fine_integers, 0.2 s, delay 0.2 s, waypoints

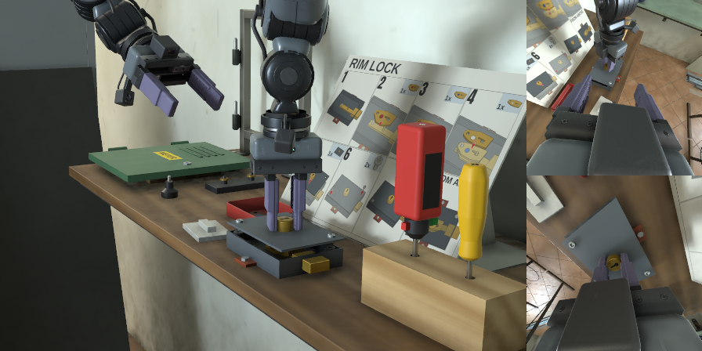R 438 14 56, 0 0 -100, 93 -37 0, 25. L 370 175 209, 23 -83 -50, -96 -27 0, 80. Base. Camera -102 -873 367, 48 85 -23, 87 -49 1
43763,1450,5585,25942,17682,10,2498,36979,17547,20934,18295,-13935,10560,7995,0,0,0

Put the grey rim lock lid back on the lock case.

43781,1568,5693,26023,17603,-27,30,36968,17474,20924,18295,-13939,10562,7995,28,-10,2
